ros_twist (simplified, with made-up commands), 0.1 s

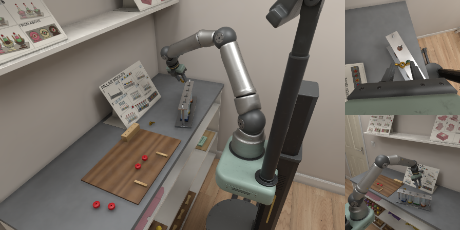R 512 -321 1031, -19 -43 -88, -97 19 12, 41. Camera -29 874 1671, 38 -73 -57, -90 -43 -5

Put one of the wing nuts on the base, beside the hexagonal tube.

twist: {linear: {x: 0.004, y: -0.200, z: 0.008}, angular: {x: -0.68, y: -0.07, z: -0.09}}
gripper: {position: 0.001}
